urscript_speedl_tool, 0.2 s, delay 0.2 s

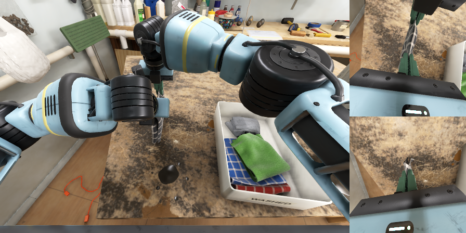R -60 313 430, 1 99 15, 100 0 -4, 3. L -67 308 311, 3 77 64, 100 0 -5, 3. Base. Head 0 47. Camera 481, 0 73 68, 100 0 0

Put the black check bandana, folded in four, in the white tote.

speedl(in_tool([0.000, 0.000, 0.000, 0.00, 0.00, 0.00]), a=5) # right
rq_move(254) # right
speedl(in_tool([0.000, 0.000, 0.000, 0.00, 0.00, 0.00]), a=5) # left
rq_move(253) # left
set_base([0.000, 0.000, 0.00])
set_head([0.00, 0.00])
